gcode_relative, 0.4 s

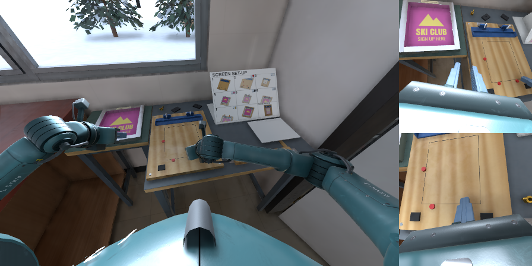R 483 15 56, 58 24 -78, 37 -93 0, 0. L 466 296 166, 71 -7 -70, -9 -100 1, 26. Base. Head 0 43. Camera 112 0 507, 73 0 -68, 0 -100 0

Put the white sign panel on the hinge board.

T1 G91 G1 X29.6 Y-13.8 Z16.0 A-1.0 B2.9 C-25.3 S0.1
T2 G91 G1 X64.0 Y-47.6 Z-17.1 A0.6 B4.6 C-12.4 S0.0
